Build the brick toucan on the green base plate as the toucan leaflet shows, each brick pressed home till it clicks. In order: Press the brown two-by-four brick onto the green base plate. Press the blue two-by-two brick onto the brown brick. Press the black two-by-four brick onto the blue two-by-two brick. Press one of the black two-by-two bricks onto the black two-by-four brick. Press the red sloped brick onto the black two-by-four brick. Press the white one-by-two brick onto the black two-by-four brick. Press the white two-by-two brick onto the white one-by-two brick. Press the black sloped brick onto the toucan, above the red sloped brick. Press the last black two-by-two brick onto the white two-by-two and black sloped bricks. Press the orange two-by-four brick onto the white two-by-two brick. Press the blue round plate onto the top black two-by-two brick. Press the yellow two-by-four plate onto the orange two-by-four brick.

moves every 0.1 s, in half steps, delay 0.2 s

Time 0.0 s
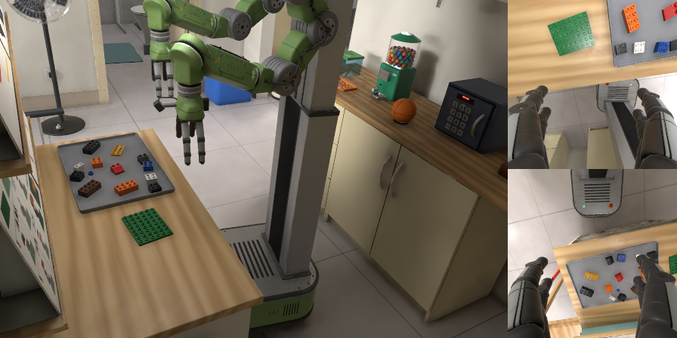C532 R436633587500600500528500404126t518426647i518574647m482574647r482426647e492592637 L468643507500600500472500596126t518574647i518426647m482426647r482574647e527605549

R502498502 L502498502
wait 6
B500500502
B500501509
B500503518
R502500500 L502500500 B501505529
B501506538
B501507548
B501509556
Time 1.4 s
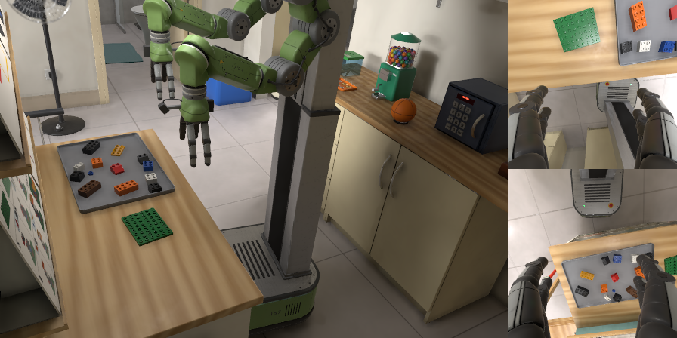C532 R437633582500600500533500405126t518426647i518574647m482574647r482426647e490592634 L472643503500600500468500595126t518574647i518426647m482426647r482574647e530605548

B501510563
B501511569
B500511576
B501512580
B501513583
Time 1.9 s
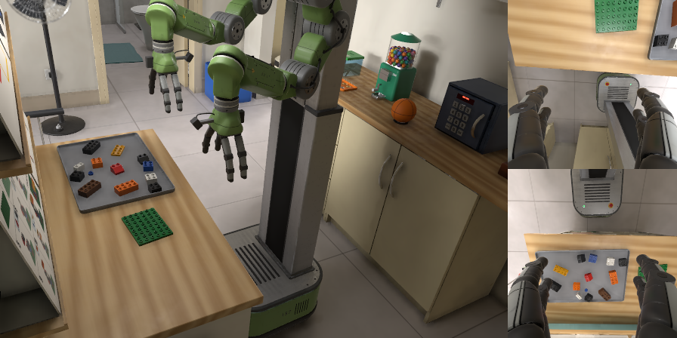C532 R445633556500600500553500415126t518426647i518574647m482574647r482426647e485592616 L498643487500600500447500585126t518574647i518426647m482426647r482574647e545605544

B501513585
B500513586
B501513586
B501513584
B501512581
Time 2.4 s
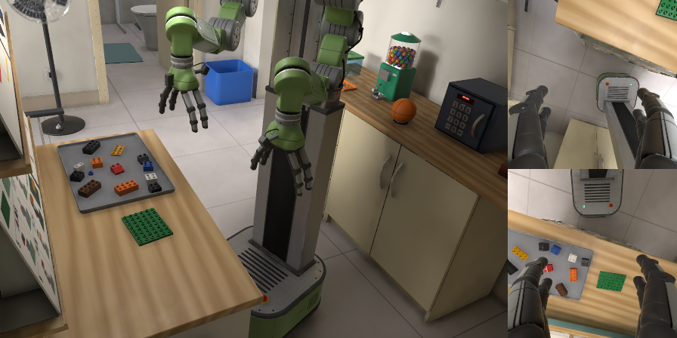C532 R462633528500600500574500433126t518426647i518574647m482574647r482426647e484592599 L531643476500600500426500568126t518574647i518426647m482426647r482574647e560605543

B501512577
B501511571
B501510565
B501509558
B501508549
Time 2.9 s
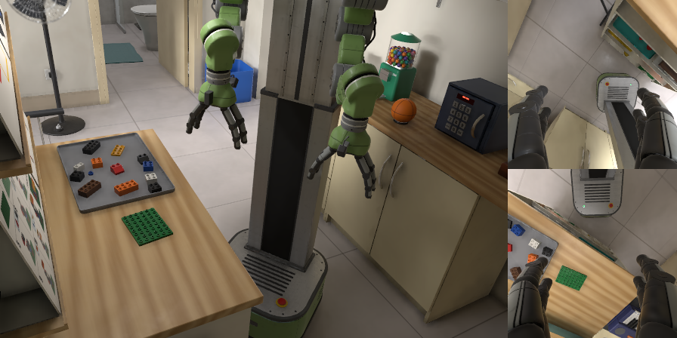C532 R490633504500600500591500458126t518426647i518574647m482574647r482426647e490592577 L571643475500600500409500542126t518574647i518426647m482426647r482574647e580605549

B500506540
B500504531
B500503522
B501502512
hold
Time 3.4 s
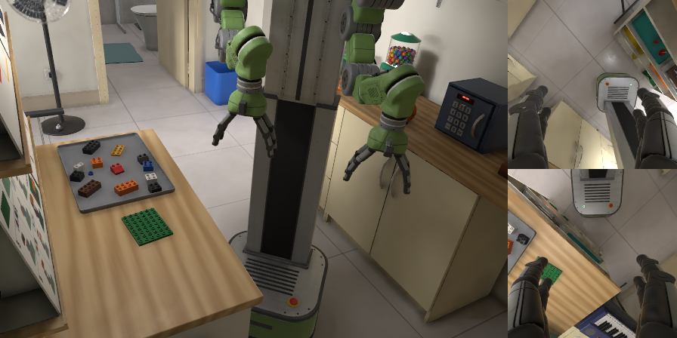C532 R505633496500600500596501472126t518426647i518574647m482574647r482426647e494592569 L590643479500600500404500529126t518574647i518426647m482426647r482574647e587605552

hold
hold
hold
hold
hold
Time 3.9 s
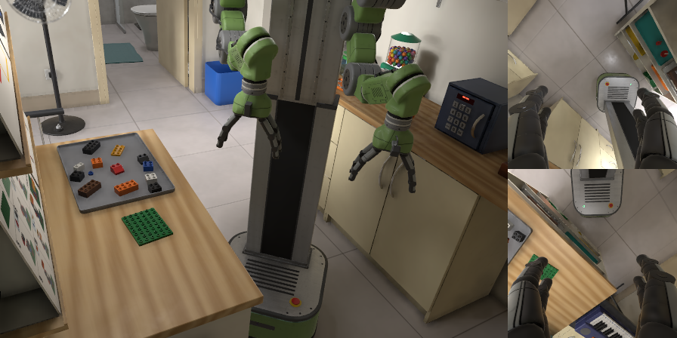C532 R507633495500600500597500474126t518426647i518574647m482574647r482426647e494592568 L592643480500600500404500527126t518574647i518426647m482426647r482574647e588605553

R498500502t500506500i500494500m500494500r500506500
R490502501t500512500i500489500m500489500r500511500
R466508500t500511500i500489500m500489500r500511500e496514500
R436518497500502500500t500509499i500489499m500489499r500511499
R398530497500504500500t500506500i500489500m500489500r500511500
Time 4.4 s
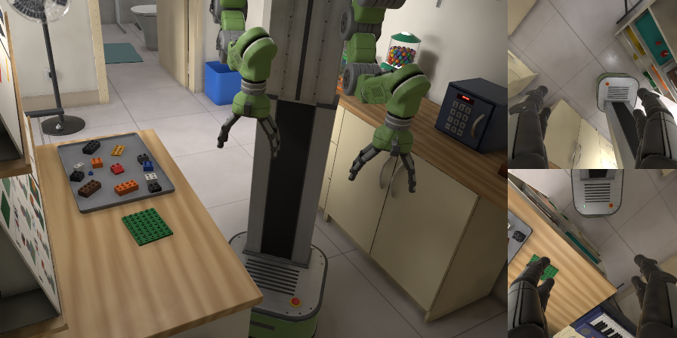C532 R506633495500600500597500474114t518435647i518565647m482565647r482435647e494593568 L592643480500600500404500527126t518574647i518426647m482426647r482574647e588605553

R368538497t500505500i500489500m500489500r500511500
R354544501500504500500t500505500i500488500m500488500r500512500e482508499
R350546504500506502500t500507500i500489500m500489500r500511500
R352546510t500508500i500489500m500489500r500511500
R354548513498504504500t500509500i500490500m500490500r500510500
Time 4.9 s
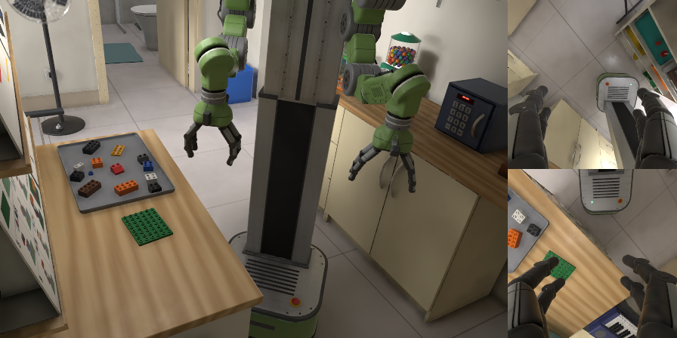C532 R476642494501600500596499471088t518445647i518549647m482549647r482451647e490596567 L592643480500600500404500527126t518574647i518426647m482426647r482574647e588605553

R359546519498504502500t500509500i500495500m500495500r500505500
R361544523498506502500t500509500i500496500m500496500r500504500
R363546529t500509500
R368546535500504504500t500504499i500488498m500488498r500512498
R372546539500504504500t500501500i500499500m500499500r500501500
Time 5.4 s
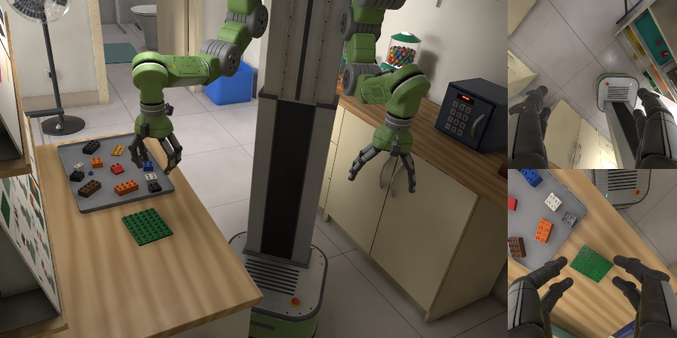C532 R440654498501600500594499467064t518458647i518539647m482539647r482462647e480600561 L592643480500600500404500527126t518574647i518426647m482426647r482574647e588605553

R374548542500506504500t500501500
R376554548
R382560550498504502500
R402564547498504502500
R426562540
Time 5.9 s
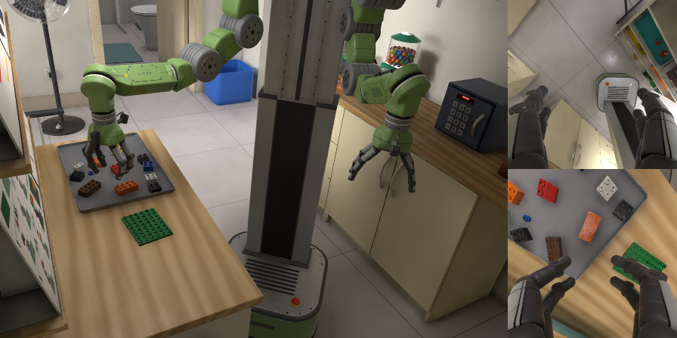C532 R410666507501600500593499464058t518462647i518536647m482536647r482464647e468602557 L592643480500600500404500527126t518574647i518426647m482426647r482574647e588605553

R457552526500502504500
R481536511
R496520502
R502510502
hold
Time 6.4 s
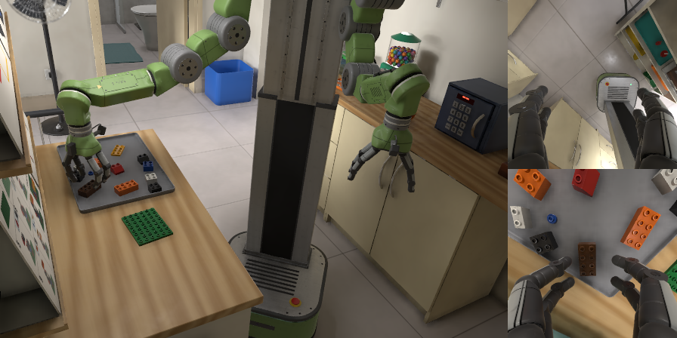C532 R393681516501600500592499462058t518463647i518537647m482537647r482463647e457603556 L592643480500600500404500527126t518574647i518426647m482426647r482574647e588605553

hold
hold
hold
R502498500
R504496500
hold
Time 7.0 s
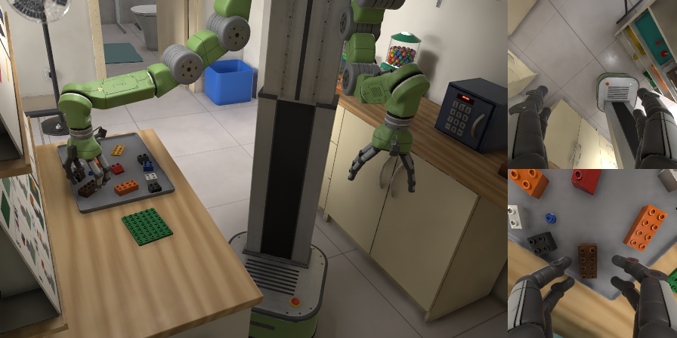C532 R393682516500600500592500462058t518463647i518537647m482537647r482463647e457603556 L592643480500600500404500527126t518574647i518426647m482426647r482574647e588605553

hold
hold
R498506508t500503500i500497500m500497500r500503500
R495512512t500505500i500495500m500495500r500505500
R495520514500502500500t500505500i500495500m500495500r500505500
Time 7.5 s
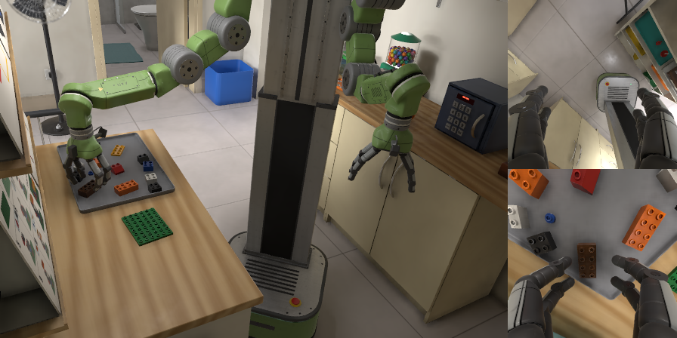C532 R393682516500600500592500462057t518463647i518537647m482537647r482463647e457603556 L592643480500600500404500527126t518574647i518426647m482426647r482574647e588605553

R497522510t500505500i500495500m500495500r500505500
R500520506t500505500i500495500m500495500r500505500
R500512502t500505500i500495500m500495500r500505500
R502506502t500505500i500495500m500495500r500505500
R502500502t500505500i500494500m500494500r500506500
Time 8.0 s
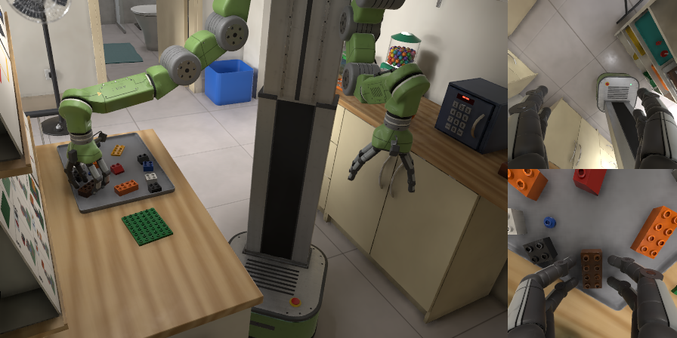C532 R392687518500600500592500461043t518470647i518530647m482530647r482470647e456604556 L592643480500600500404500527126t518574647i518426647m482426647r482574647e588605553

Rt500505500i500494500m500494500r500506500
Rt500505500i500494500m500494500r500506500
Rt500505500i500494500m500494500r500506500
Rt500501499i500498499m500498499r500502499
Rt500511496i500484494m500484494r500516494
Rt500521491i500469486m500469486r500530486
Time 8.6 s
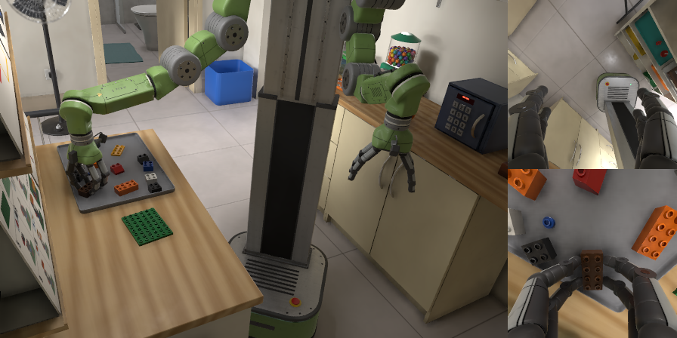C532 R392687518500600500592500461029t518478647i518523647m482522647r482478647e456605556 L592643480500600500404500527126t518574647i518426647m482426647r482574647e588605553

Rt500528487i500461479m500461479r500539479
R504492500
R510484495500502500500
R529470480500510500500
R556460463500518500500
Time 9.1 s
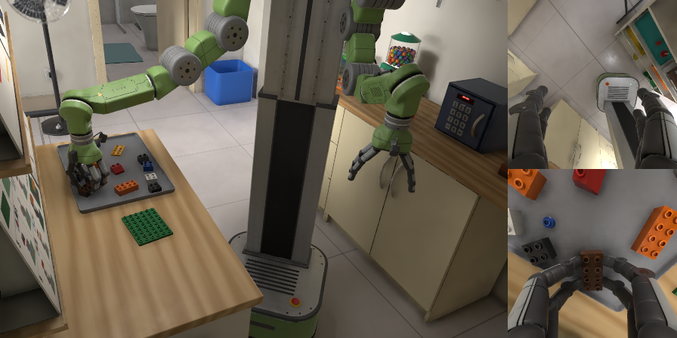C532 R393686517500600500592500461025t518479646i518520646m482520646r482479646e457604556 L592643480500600500404500527126t518574647i518426647m482426647r482574647e588605553

R591464439500528500500
R618476420500538500500e560508491
R631488407500544498500e557506487
R633494405500544498500e549506481
R630498411500542498500e541506480
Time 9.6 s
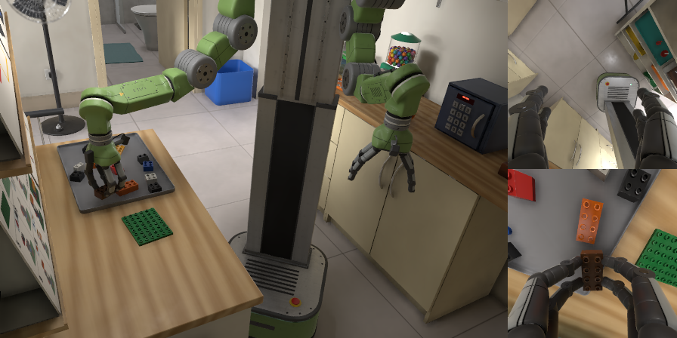C532 R412679503499600500581501441025t518479646i518520646m482520646r482479646e467606556 L592643480500600500404500527126t518574647i518426647m482426647r482574647e588605553

R616498420498538498500
R585500442498528498500
R554504463498518498500
R525510483
R510516495
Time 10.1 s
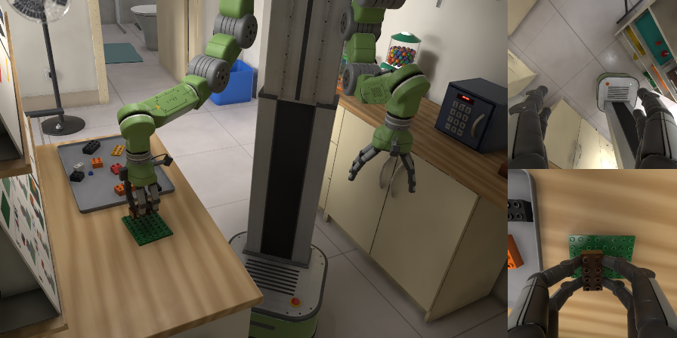C532 R440679483499600500558500418025t518479646i518520646m482520646r482479646e477607550 L592643480500600500404500527126t518574647i518426647m482426647r482574647e588605553

R502520502
R500516502
R500510502
R500506502
hold
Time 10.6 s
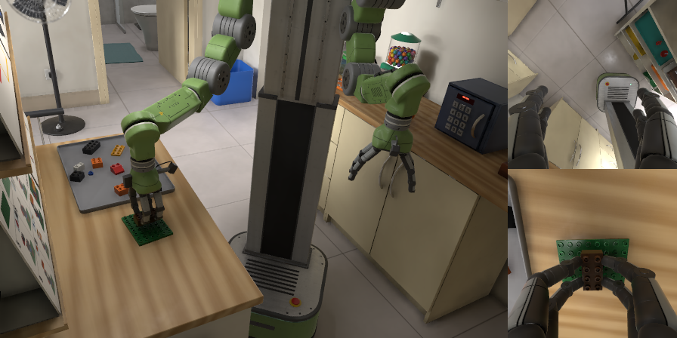C532 R441683482500600500557500418025t518479646i518520646m482520646r482479646e477608550 L592643480500600500404500527126t518574647i518426647m482426647r482574647e588605553

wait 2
R500498500
R500500498
R500502498
R500502500
R500504500
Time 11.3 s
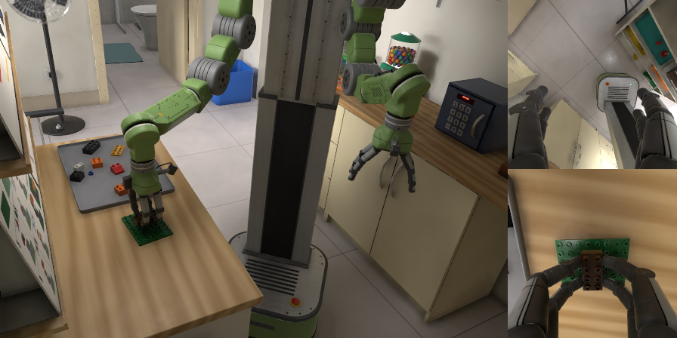C532 R441684482500600499557499418025t518479646i518520646m482520646r482479646e477608549 L592643480500600500404500527126t518574647i518426647m482426647r482574647e588605553

R500506500
R500508502
R502506502
R502504502
hold
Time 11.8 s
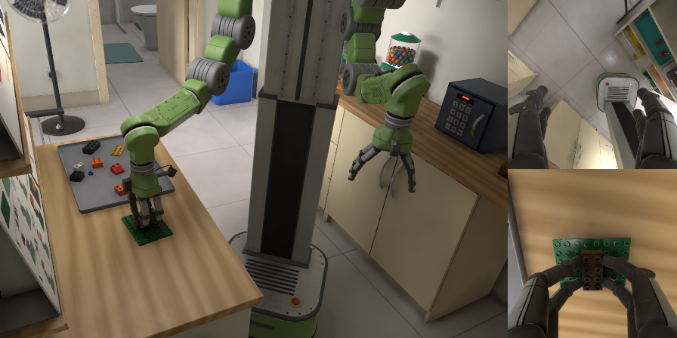C532 R441686481500600500557499418025t518479646i518520646m482520646r482479646e477609549 L592643480500600500404500527126t518574647i518426647m482426647r482574647e588605553

hold
R502510504
R502518506
R502524506
R504530508
R504532508
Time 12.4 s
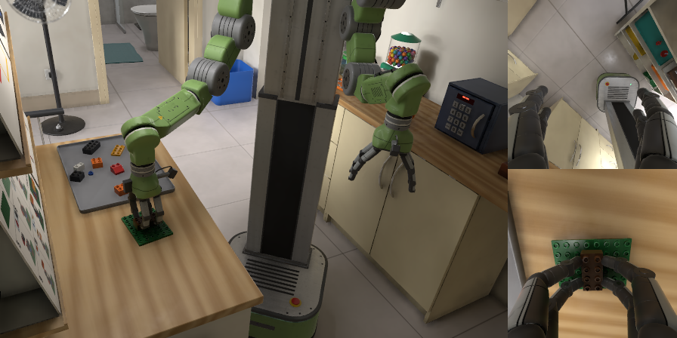C532 R441687481500600499557499418025t518480646i518520646m482520646r482479646e477609548 L592643480500600500404500527126t518574647i518426647m482426647r482574647e588605553

R504530508
R504530508
hold
hold
R502522506t500514495i500479492m500479492r500521492
R502512506t500501500i500499500m500499500r500501500
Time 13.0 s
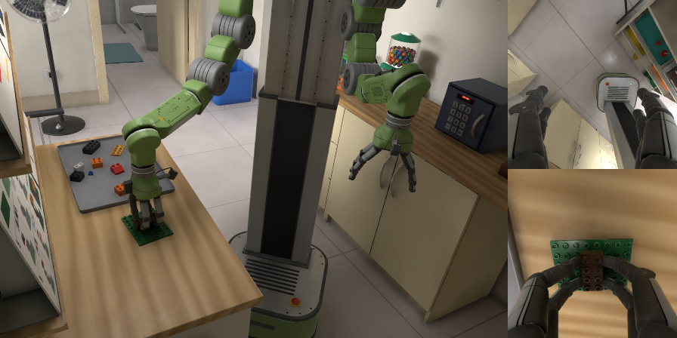C532 R441687481499600498557499418024t518480645i518520645m482520646r482479646e476609548 L593643480500600500404500527126t518574647i518426647m482426647r482574647e588605553

R502506504t500499500i500501500m500501500r500499500
R502500502502502498500t500499500i500501500m500501500r500499500
R500496502t500498500i500501500m500501500r500499500
R500490502500500500500t500498500i500502500m500502500r500498500
R500482504t500494500i500506500m500506500r500494500
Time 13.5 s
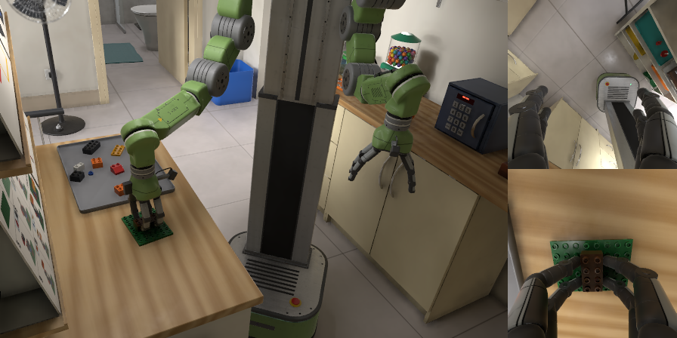C532 R441687481501600500557500417030t518477646i518523646m482523646r482477646e476609548 L592643479500600500404500527126t518574647i518426647m482426647r482574647e588605553

R498474508
R491462528500504500500t500497500
R481454551500508500500
R472466584500514500500
R464482610500516500500t500500501
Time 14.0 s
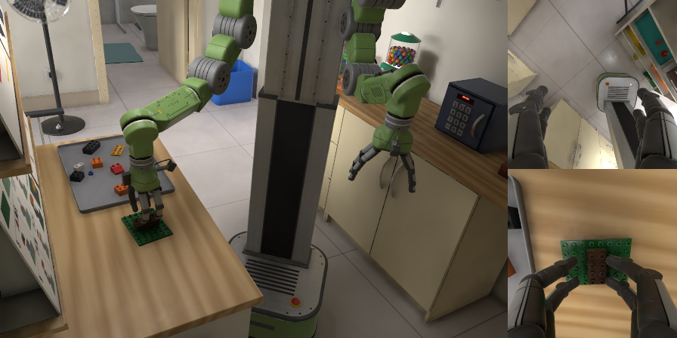C532 R439680486500600499555499416041t518471646i518529646m482529646r482471646e478609553 L592643480500600500404500527126t518574647i518426647m482426647r482574647e588605553

R462496626502518500500i500500501
R463500632502520500500
R465502636502520500500
R467500640502520500500
R471500642502520502500
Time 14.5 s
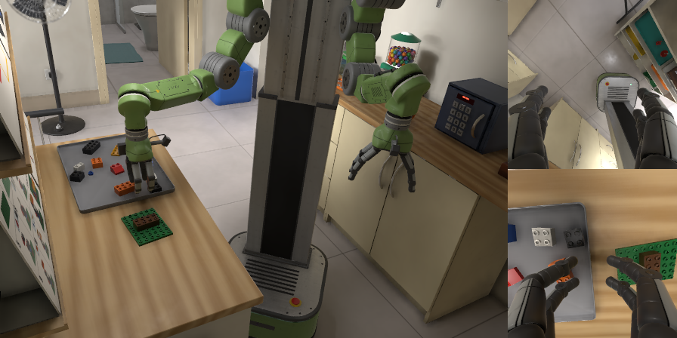C532 R430678517501600499541499409042t518471647i518529647m482529646r482471646e485611571 L592643480500600500404500527126t518574647i518426647m482426647r482574647e588605553

R475502639502518502500
R480506621502516500500e535492520
R485510597502512500500e525492511
R491516561504508502500
R498520530
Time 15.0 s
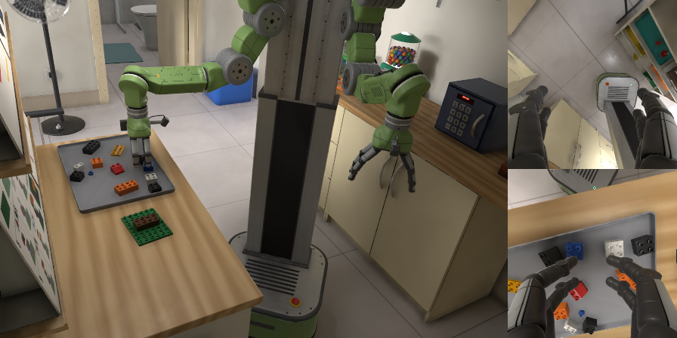C532 R424678548500600498527498404041t518471647i518529647m482529646r482471646e495610579 L592643480500600500404500527126t518574647i518426647m482426647r482574647e588604553

R499514510
R500508502
R500504500500500500500
hold
hold
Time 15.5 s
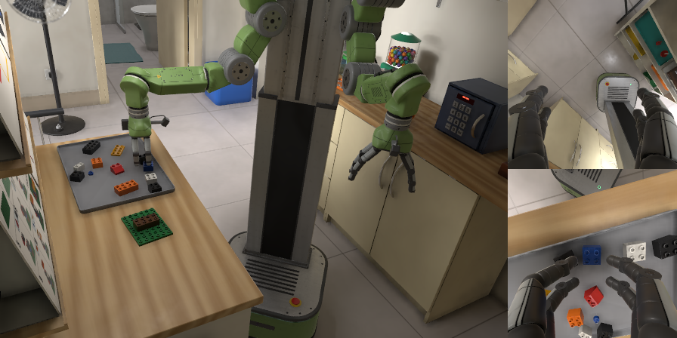C532 R424682552500600500526500403041t518471647i518529647m482529646r482471646e496610579 L592643480500600500404500527126t518574647i518426647m482426647r482574647e588604553

hold
R500504502500502500500
R500512502500504500500
R498520502500504500500
R500522502
R500518502
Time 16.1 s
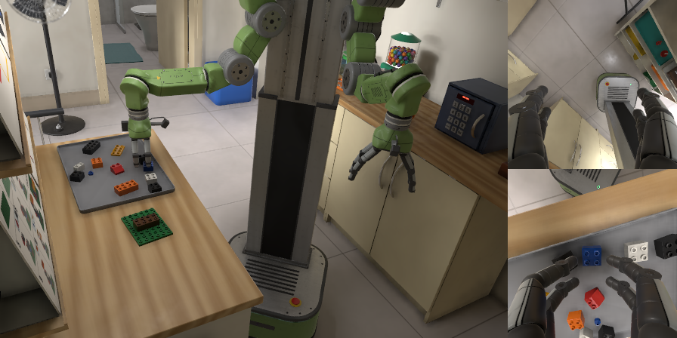C532 R424684552500600500524500403041t518471647i518529647m482529646r482471646e495611579 L592643480500600500404500527126t518574647i518426647m482426647r482574647e588604553

R500514502
R500508502
hold
hold
R502500500t500503500i500496500m500498501r500502501
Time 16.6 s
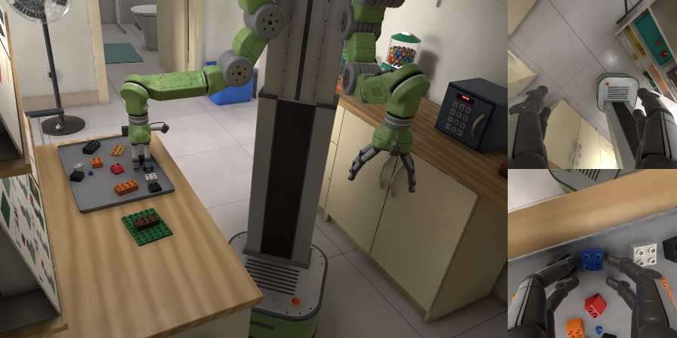C532 R424687552500600500523500403041t518471647i518529647m482529646r482471646e495612579 L592643480500600500404500527126t518574647i518426647m482426647r482574647e588604553

R500504500t500509500i500491500m500492501r500508501
Rt500513499i500487499m500489500r500512500
R500500502t500511500i500489500m500488500r500513500
Rt500506497i500489496m500490496r500510496
Rt500516492i500473488m500479490r500521490
Rt500526486i500461477m500469481r500530481
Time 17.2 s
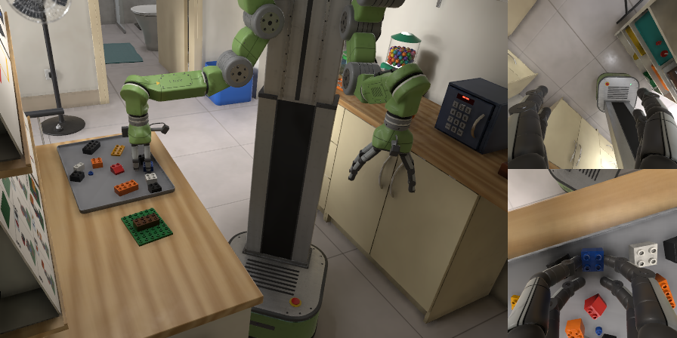C532 R424688552500600500523500403027t518479648i518523648m482518647r482482647e495612579 L592643480500600500404500527126t518574647i518426647m482426647r482574647e588604553

Ri500462479m500474485r500525485
Rt500530486i500460478m500479488r500521488
R502492498
R502480492
R504460466500496500500
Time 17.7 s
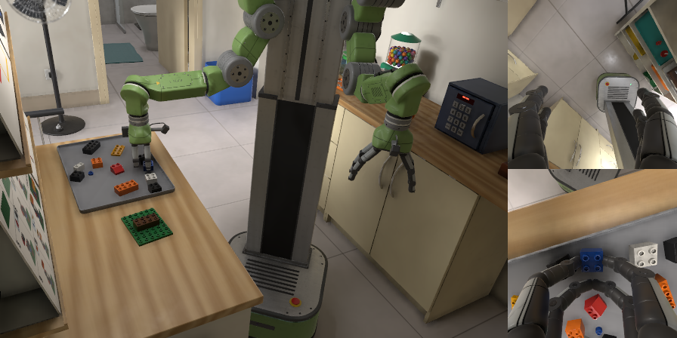C532 R424688552500600500523500403025t518479646i518520646m482505640r482495640e495612579 L592643480500600500404500527126t518574647i518426647m482426647r482574647e588604553

R507444434500492500500
R512450391500486500500
R517464361500482500500
R524480345500478498500
R526490342498478498500
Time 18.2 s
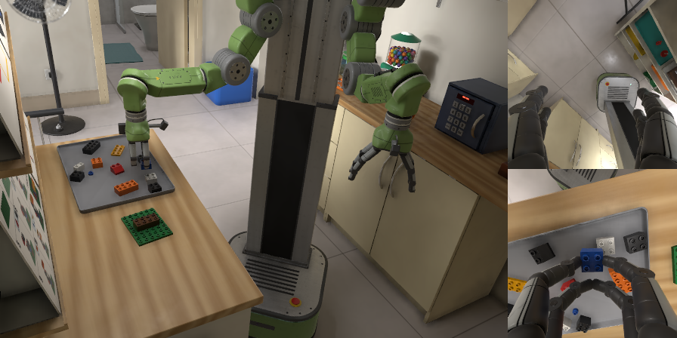C532 R426677532499600501532501405025t518480646i518520646m482505640r482495640e489610576 L592643480500600500404500527126t518574647i518426647m482426647r482574647e588604553

R530494344498478498500
R532494350498478498500
R535492360498478498500
R536494376496480500500
R527496410496486500500
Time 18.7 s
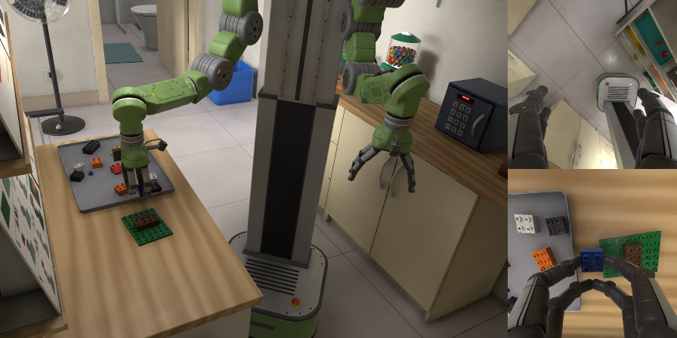C532 R433675493500600502550501413025t518480646i518520646m482505640r482495640e477608555 L592643480500600500404500527126t518574647i518426647m482426647r482574647e588604553

R517502445496492500500
R507510476
R502516494498498500500
R500518502
R500516502
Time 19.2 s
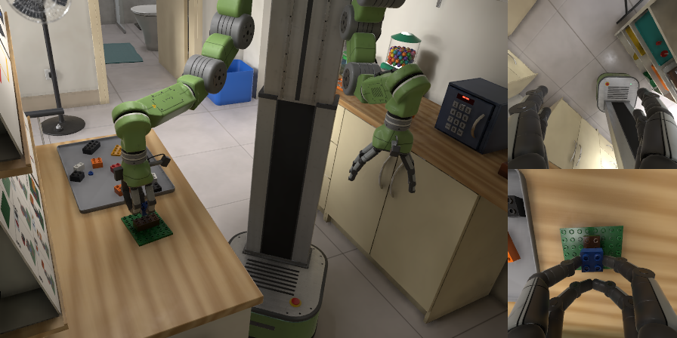C532 R437677479500600500556500417025t518480646i518520646m482505640r482495640e475606546 L592643480500600500404500527126t518574647i518426647m482426647r482574647e588604553

R500510502
R500506502
hold
hold
hold
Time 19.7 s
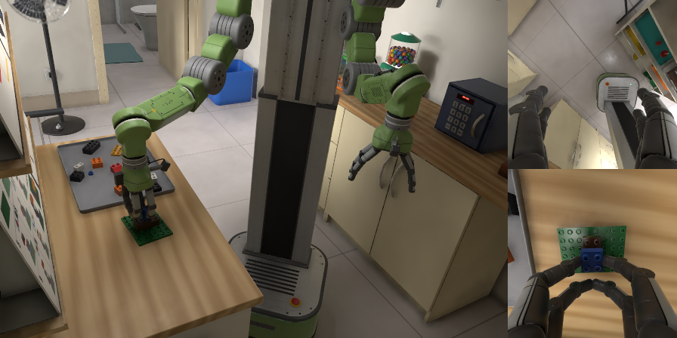C532 R437679479500600500556500417025t518480646i518520646m482505640r482495640e474607546 L592643480500600500404500527126t518574647i518426647m482426647r482574647e588604553

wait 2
R500502500500498498500
R500508500
R502510500
R502510502
R502506502
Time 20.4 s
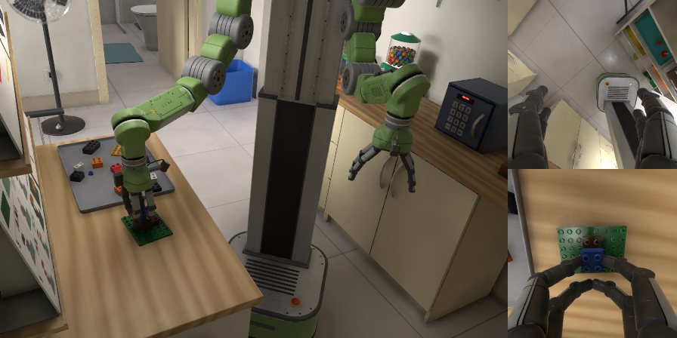C532 R437681479501600500557500418025t518480646i518520646m482505640r482495640e474607545 L592643480500600500404500527126t518574647i518426647m482426647r482574647e588604553

R500504502
hold
hold
hold
R502508504
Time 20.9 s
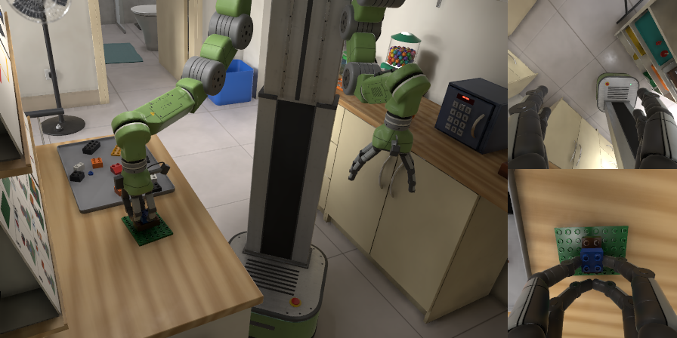C532 R437682479501600500557499418025t518480646i518520646m482505640r482495640e474607545 L592643480500600500404500527126t518574647i518426647m482426647r482574647e588604553

R502514504500500502500
R502520506
R504524508
R502522506
R502524508
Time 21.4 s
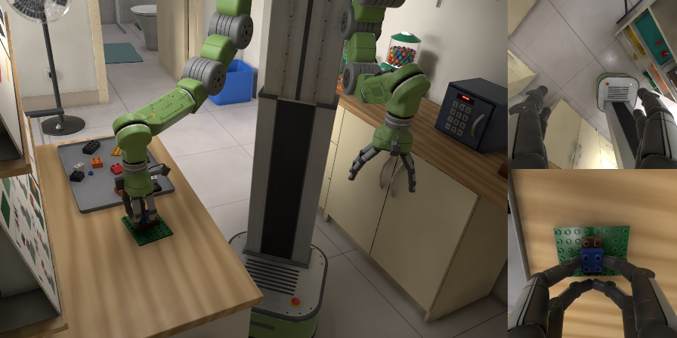C532 R437683479500600500557500418024t518480646i518520646m482505640r482495640e474607545 L592643480500600500404500527126t518574647i518426647m482426647r482574647e588604553

hold
hold
R502516506t500515495i500478492m500489495r500511495
R502508504t500500501i500499500m500499500r500501500
R502504504t500499500i500501500m500501500r500499500
R502498502t500499500i500501500m500501500r500499500
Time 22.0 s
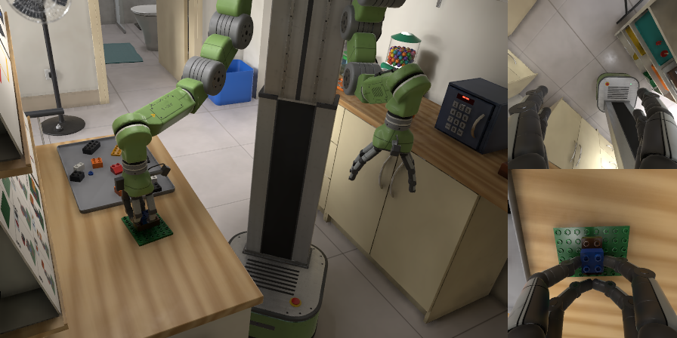C532 R437683479500600500557500418026t518479646i518521646m482506641r482494641e474607545 L592643480500600500404500527126t518574647i518426647m482426647r482574647e588605553

R500494502t500499499i500501500m500501499r500499499
R500490502t500498500i500501500m500502500r500498500
R500484506500500500500t500491500i500508500m500515503r500485503
R496476508t500485500i500513500m500524505r500476505
R483462527500496500500i500513500m500524504r500476504
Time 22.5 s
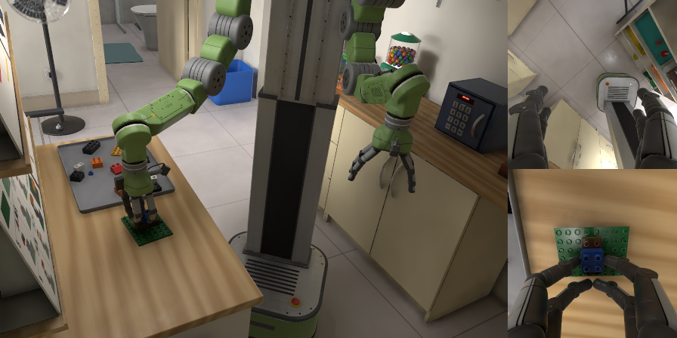C532 R437682479500600500557500418034t518475646i518525646m482510642r482490642e474607546 L592643480500600500404500527126t518574647i518426647m482426647r482574647e588604553

R470454550500490500500t500494500i500508500m500517502r500483502
R452464581500482500500i500503500m500509501r500491501
R435482603500476500500m500505501r500495501
R428494618500474500500
R424498622502474500500
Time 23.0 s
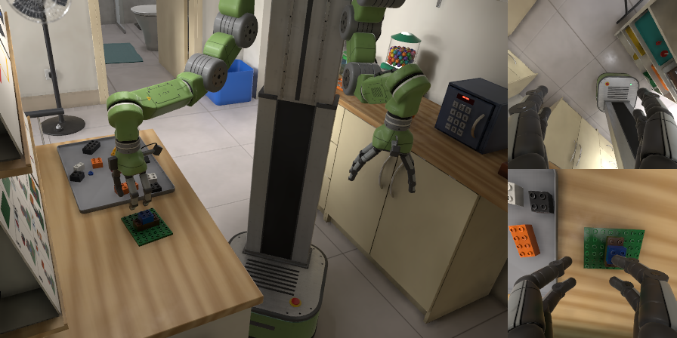C532 R428673494500600500566500425057t518463646i518537647m482535646r482465646e475607555 L592643480500600500404500527126t518574647i518426647m482426647r482574647e588604553

R424502622502474500500
R424502622502474500500
R424500622502474502500
R424500622500474502500
R424500622500472502500
